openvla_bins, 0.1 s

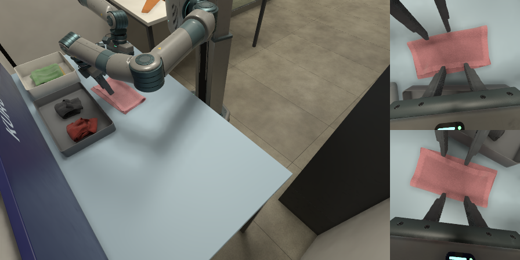R -364 -275 1090, -14 75 65, -85 -43 31, 51. L -415 -194 1024, 13 46 88, 73 56 -40, 51. Base. Camera 765, 0 -62 -79

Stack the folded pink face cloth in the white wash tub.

130 131 130 128 131 131 102 127 129 132 128 128 127 102 128 128 128
